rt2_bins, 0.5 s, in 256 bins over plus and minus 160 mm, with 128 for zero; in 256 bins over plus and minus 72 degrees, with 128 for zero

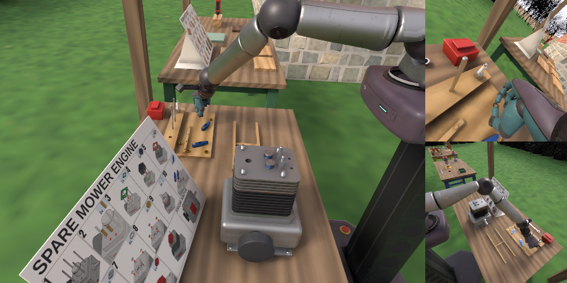R 633 -310 34, -1 0 -100, 33 -94 0, 3, tips 18 33 106, 18 59 108, 7 45 63, -10 42 56, -22 41 51. Base. Camera 527 687 628, 4 -81 -59, -100 -6 3

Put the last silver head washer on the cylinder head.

0 97 165 149 128 127 163 255 128 128 128 128 128 128 128 128 128 128 128 128 128 128 128 128 128 128
